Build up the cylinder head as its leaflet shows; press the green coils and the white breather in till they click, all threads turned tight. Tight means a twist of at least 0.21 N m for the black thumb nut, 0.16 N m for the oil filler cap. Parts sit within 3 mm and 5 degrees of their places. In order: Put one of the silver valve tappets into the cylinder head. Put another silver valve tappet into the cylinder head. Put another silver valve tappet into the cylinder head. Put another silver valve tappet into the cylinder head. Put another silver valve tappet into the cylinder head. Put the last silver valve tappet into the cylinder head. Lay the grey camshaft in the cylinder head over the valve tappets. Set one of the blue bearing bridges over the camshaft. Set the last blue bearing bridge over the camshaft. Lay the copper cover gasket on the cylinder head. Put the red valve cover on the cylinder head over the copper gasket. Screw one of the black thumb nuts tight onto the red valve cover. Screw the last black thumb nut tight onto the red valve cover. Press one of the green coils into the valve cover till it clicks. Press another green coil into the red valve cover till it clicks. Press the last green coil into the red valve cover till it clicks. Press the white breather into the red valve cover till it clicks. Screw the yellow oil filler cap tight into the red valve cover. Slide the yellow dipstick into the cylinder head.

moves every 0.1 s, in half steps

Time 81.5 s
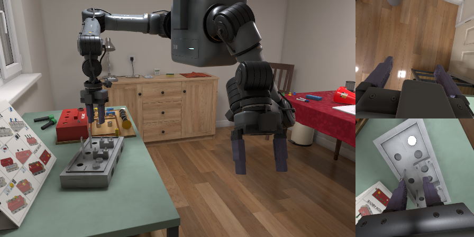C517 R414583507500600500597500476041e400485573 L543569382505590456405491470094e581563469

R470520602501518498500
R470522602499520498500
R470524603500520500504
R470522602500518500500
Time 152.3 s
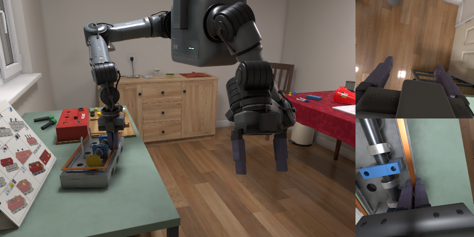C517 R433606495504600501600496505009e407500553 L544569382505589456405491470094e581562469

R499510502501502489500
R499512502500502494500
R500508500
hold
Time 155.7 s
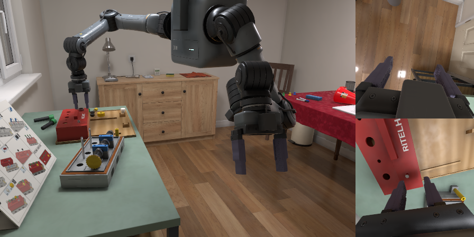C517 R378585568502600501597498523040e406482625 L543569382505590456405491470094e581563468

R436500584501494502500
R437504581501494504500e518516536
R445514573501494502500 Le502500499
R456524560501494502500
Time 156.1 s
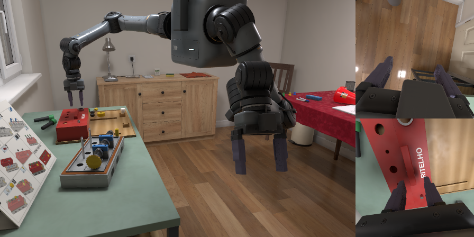C517 R363587587501600500596499528040e409484632 L544569382506589456405491470094e581563468

R470532535
R488536518
R497522505
hold
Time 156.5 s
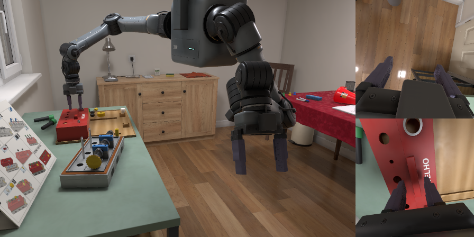C517 R360593591500600501596500529040e409486632 L543569382505590456405491470094e581563469

hold
R500500500
R500502500
R500514500
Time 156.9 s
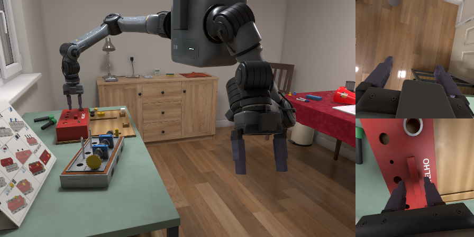C517 R360593591500600501596500529040e409486632 L543569382505590456405491470094e581563469

R499526498498500501500
R499530498
R502530499
R500526500
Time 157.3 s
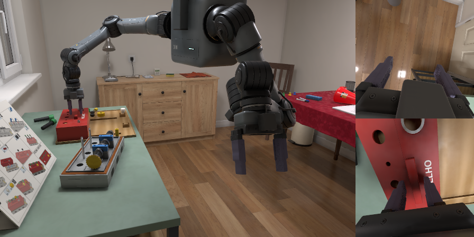C517 R360600591500600500596500529040e408489630 L543569382505590456405491470094e581563469

R500522500
R500512500
hold
R500500500
R500500500500500500460
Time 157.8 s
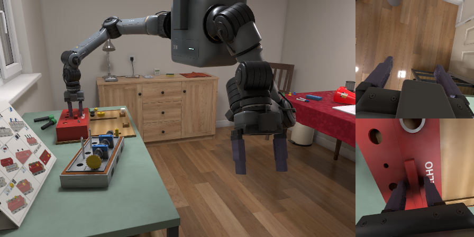C517 R360603591499600500596501529040e408490630 L543569382505590456405491470094e581563469

hold
hold
hold
hold
hold
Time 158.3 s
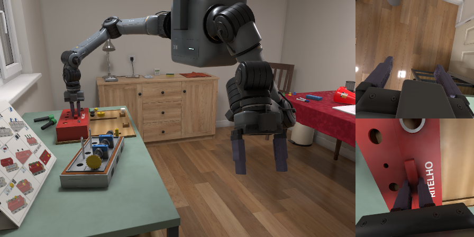C517 R360603591500600500596500529018e408490630 L543569382505590456405491470094e581563469

hold
hold
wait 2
R499474498
R503444495
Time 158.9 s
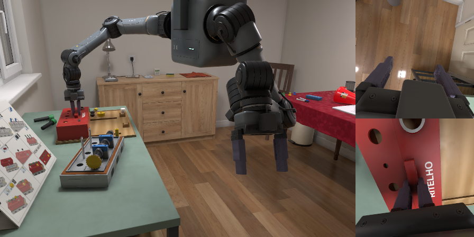C517 R361599590500600500596500529018e408490630 L544569382506589456405491470094e581563469

R507422479500502500500
R517412462500504500500
R530416442498504501500
R539430431498504501500
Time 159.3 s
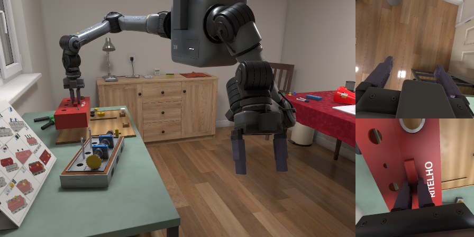C517 R365584583500600500596500526018e409484633 L543569382505589456405491470094e581563469

R545442421500504500500e490476480
R546448417500506500500e485476467
R547456415498504501500e484480465
R549462414498504501500e483482461
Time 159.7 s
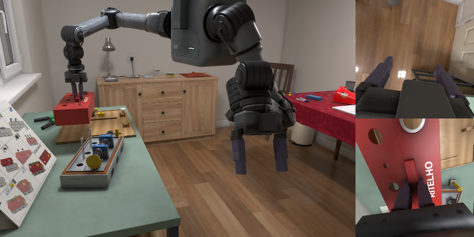C517 R377572563500600500598500522018e407479626 L544569382506590456405491470094e581562469

R551464414498504501500e482478451
R551464412500504500500e483462436
R551462414500504500500e484464434
R549462414498504501500e489460430
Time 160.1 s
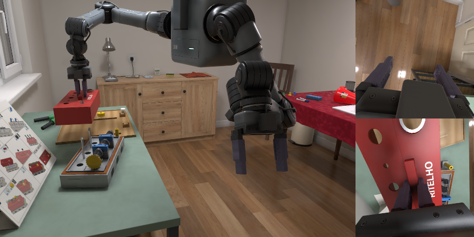C517 R389565543500600500599500517018e403473613 L544569382506589456405491470094e581562469

R549466414498504501500e494456425
R549464414500504500500e495464422
R551464414500504500500e497476422
R551466414498504501500e505468420
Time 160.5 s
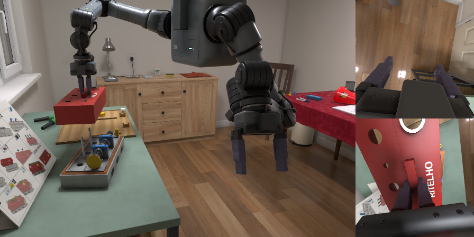C517 R400558524500600500599500513018e401465596 L544569382506589456405491470094e581563469

R551474414498504501500e512462414
R551482412500504500500e513476411
R549500414500504500500e511500412
R547522421498504501500e510516416
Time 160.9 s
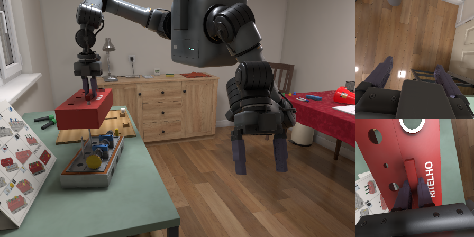C517 R412557505500600500600500509018e404461576 L544569382506589456405491470094e581563468

R540546435498504501500e509528425
R530566450500504500500e505542436
R520582466500504500500e503554449
R511590478500504500500e498570463
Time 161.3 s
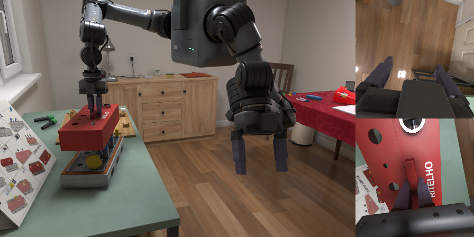C517 R418574495500600500600500505018e405470561 L544569382506589456405491470094e581563469

R504578491e497560480
R499558498e499540488
R497530503501502502500e499520496
Re500504500
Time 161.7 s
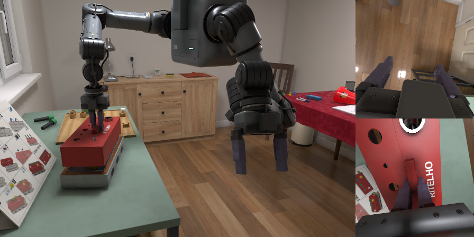C517 R419585494500600500600500504018e405481557 L544569382506590456405491470094e581563469

hold
hold
hold
hold
R500502500498498501500
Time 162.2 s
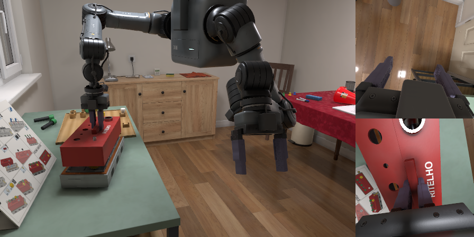C517 R419585494500600500600500504018e405481558 L544569382505590456405491470094e581563468

R500510500
R498514501
R498512499
hold
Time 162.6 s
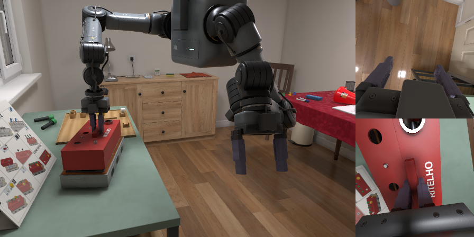C517 R419589494500600500600500505018e405483557 L544569382505590456405491470094e581563468

hold
hold
hold
R500502500
R500508500
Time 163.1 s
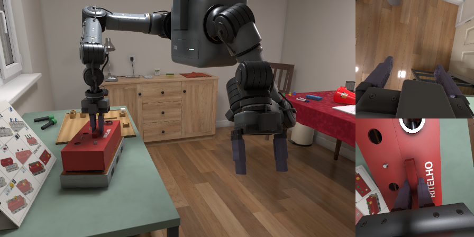C517 R419590494500600500600500505018e405483557 L543569382505590456405491470094e581563468

R500508500
R498506501
R498502501
hold
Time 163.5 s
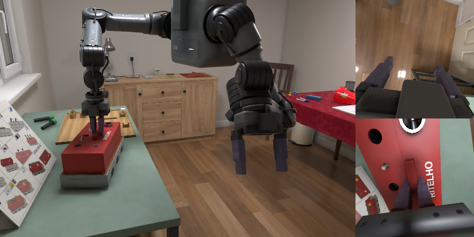C517 R419591494500600500600500504018e405485557 L543569382505590456405491470094e581563468

hold
R499500498498500501512
hold
hold
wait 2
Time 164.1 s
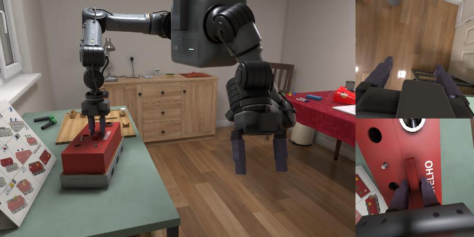C517 R419591494500600499600500505030e405485557 L543569382505590456405491470094e581563468

hold
hold
hold
R501478502
R499456504
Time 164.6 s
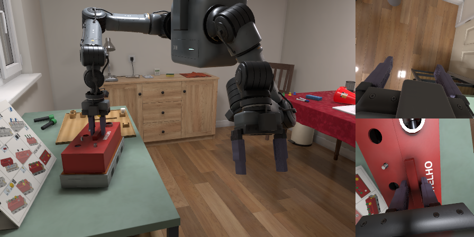C517 R419589494500600499600501504030e404484558 L544569382505590456405491470094e581563468

R494456514500498500500e496462518
R489468530502494499500e491470529
R480484555502482499500e484478554
R472498574500470500500e482482569
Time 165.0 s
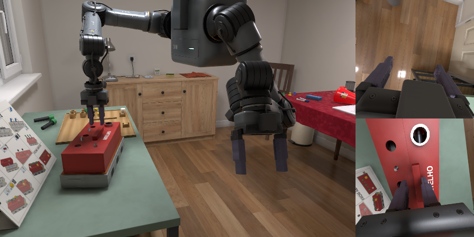C517 R416582501500600499599500511030e402477565 L543569382505589456405491470094e581563469

R469506583500464500500e483486575
R471510583500462500500e487490574
R471514585500464500500e490492577
R469514585500464500503e494492576
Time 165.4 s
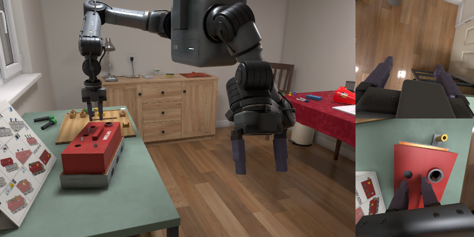C517 R409584520500600499592501538030e399475582 L543569382505590456405491470094e581563469

R469514585502464499500e498496575
R469512583500464500506e499518589
R471512583500462500500e503538601
R469514585502462499509e509538593
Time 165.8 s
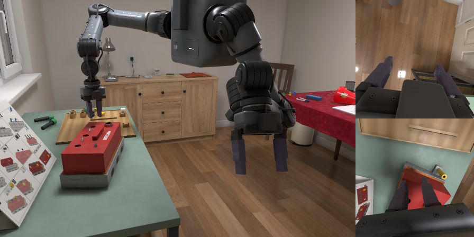C517 R402587539500600499578501563036e399479602 L543569382505590456405491470094e581563469

R469514583500464500500e516534591
R469514583500464500500e521526585
R469514585500462500500e526516580
R469514585501462502505e530518579
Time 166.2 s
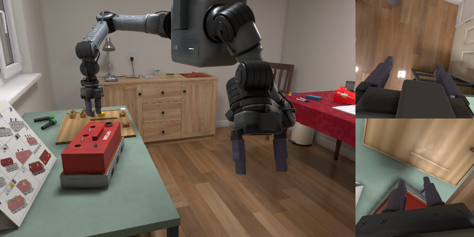C517 R395590558501600499557500582039e404484621 L543569382505590456405491470094e581563469

R469512583501464502500e532516572
R469512583500464500503
R469514583500462500500e535514559
R471514585500462500500e536518556
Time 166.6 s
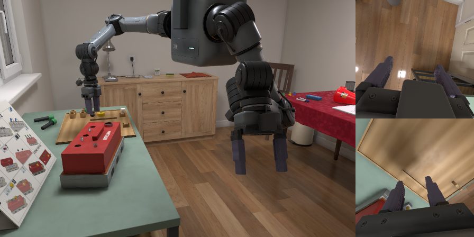C517 R388593576500600499531501595047e412487636 L543569382505590456405491470094e581562469

R471514585500464500500
R469512583501464502500
R469512583501462502500
R469512583500462500500
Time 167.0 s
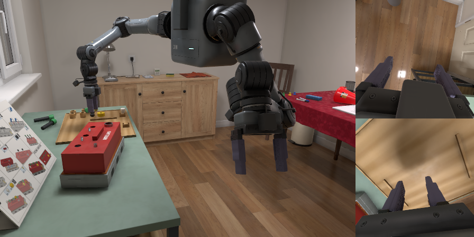C517 R382596595500600499504501600047e419490647 L543569382505590456405491470094e581563469

R469512583500462500500
R469514583501462502500
R469514585501464502500
R469514585502464499500
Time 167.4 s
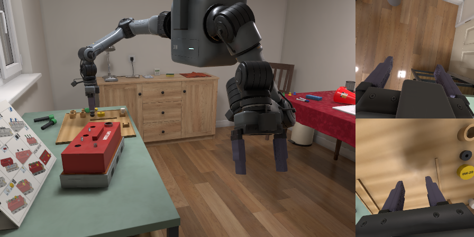C517 R375599614500600499475501597047e425491652 L543569382505590456405491470094e581563469

R469512583502462499500
R468512581501462502500
R469514583501464502500
R471516585500464500500
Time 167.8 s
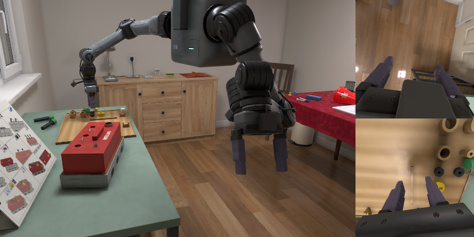C517 R368602633500600500449500586047e426492653 L543569382505590456405491470094e581563469

R471522576500466500500
R476530565500472500500
R484538540501484502500
R493538519e491522488
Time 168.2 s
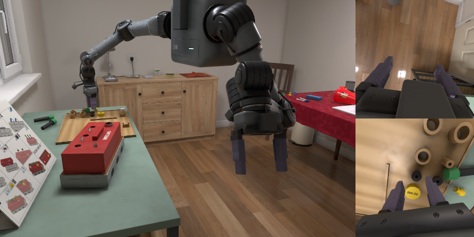C517 R362609647500600500433501574047e422494650 L543569382505590456405491470094e581563469

R500524506
R501508502500500500500
hold
hold
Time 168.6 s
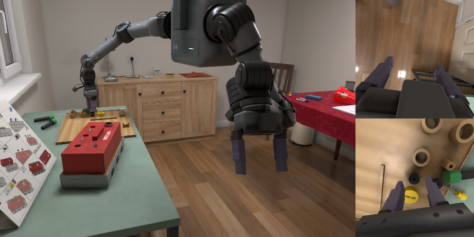C517 R362612648500600500432500574047e422497649 L543569382505590456405491470094e581563469

R501518498
R501534498
R501538498
R500532500
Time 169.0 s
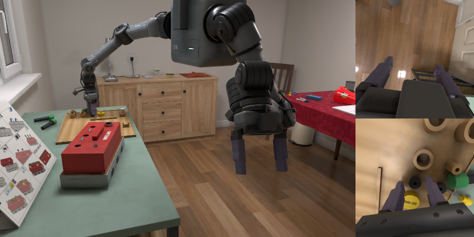C517 R362618647500600500433500574047e420499646 L543569382505589456405491470094e581563469

R500518500
hold
hold
R498500501500500500493
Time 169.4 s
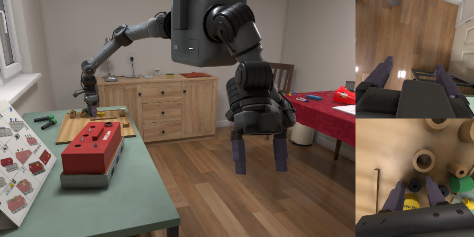C517 R362620647500600500433500574047e419501645 L543569382505590456405491470094e581563469

hold
hold
hold
hold
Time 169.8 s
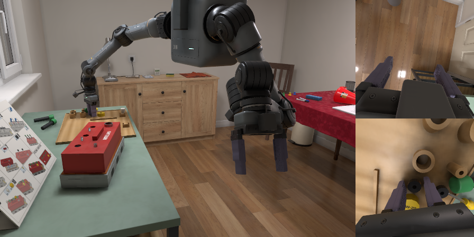C517 R362620647500600500432500574040e419501645 L543569382505590456405491470094e581563469

R500500500500500500493
hold
R500500500500500500493
hold
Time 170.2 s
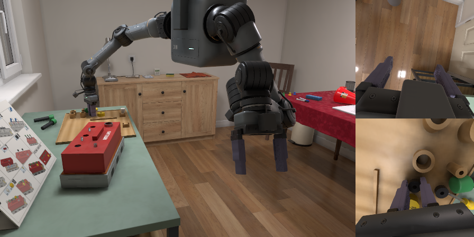C517 R362620647500600500432500574026e419501645 L543569382505590456405491470094e581563469

R500500500500500500493
hold
hold
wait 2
R501474498
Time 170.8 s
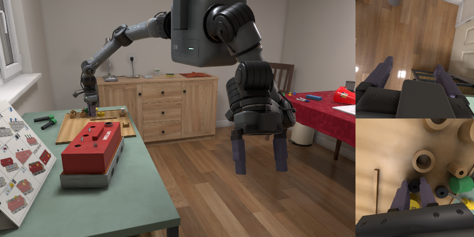C517 R362619647501600500432500574025e419501645 L543569382505589456405491470094e581563469

R502450491500498500500
R506440476500490500500
R513444455500480500500
R519452433500472500500
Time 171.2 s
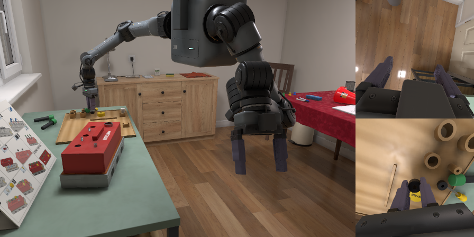C517 R364608642500600500427500568025e424495651 L543569382505590456405491470094e581563469

R522462419499466498500
R523474411499464498500
R523480409500464500500
R525484408500464500500
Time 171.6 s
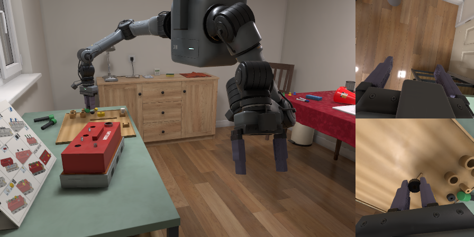C517 R370601620500600500410500543025e424493652 L543569382505589456405491470094e581563469

R525484408499464498500
R525484408499464498500e475490476
R525484408500464500500
R525484408500464500500
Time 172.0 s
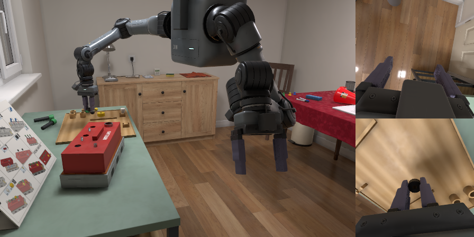C517 R375597600500600501401500516025e419491647 L543569382506589456405491470094e581562469

R525486408500464500500
R525484408500464500500
R525484408499464498500
R525484408499464498500e462490446
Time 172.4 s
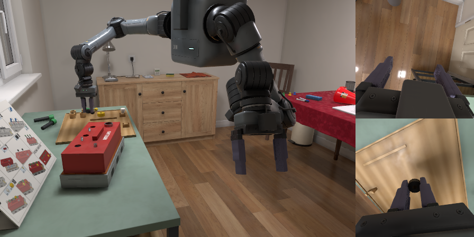C517 R381594579500600501401500488025e412490637 L543569382506589456405491470094e581562469

R525484408500464500500e463486440
R523484409500464500500
R523484409498464499500
R525484408498464499500
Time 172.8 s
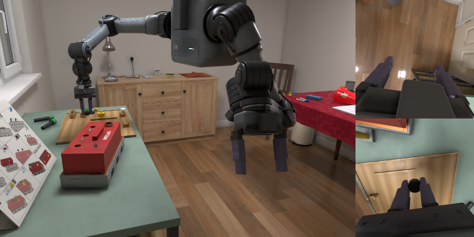C517 R385591561500600500407500464025e405488623 L543569382506589456405491470094e581563469

R527484408500464500500
R525484408500464500500
R525484408500464500500e480484418
R523484409500464500500
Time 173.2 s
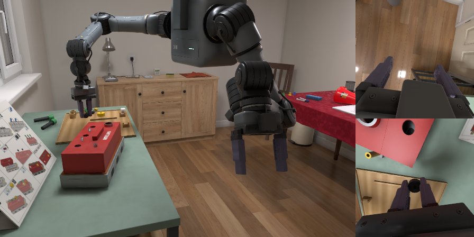C517 R392587538500600500423500436025e399486606 L543569382506589456405491470094e581563469

R523482409500464500500
R525484408500464500500
R525484408498464501500
R525484408498464501500
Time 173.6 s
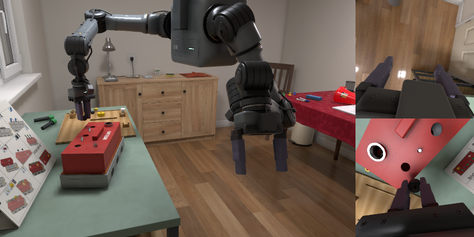C517 R397583517500600500444500417025e398484587 L543569382506589456405491470094e581563469

R525484410500464500500
R525484408500464500500
R525484408500464500500
R523484409500464500500e528480412
